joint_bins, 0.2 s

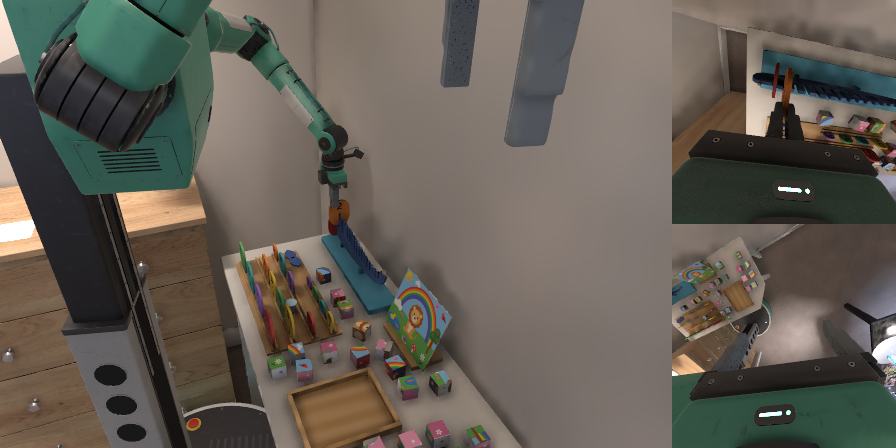R joints 141 -11 104 98 41 84 102, 420 -550 800, 0 0 -100, 0 -100 0, 110. L joints 55 70 -104 99 65 -47 55, 416 462 173, 0 0 -100, 25 -97 0, 5. Torso joints 921. Base. Camera 292 -847 889, 8 85 -52, 99 -11 -2

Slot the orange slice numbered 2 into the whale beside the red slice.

128 128 128 128 128 128 128 255 125 125 128 123 127 131 128 0 128 128 128 128
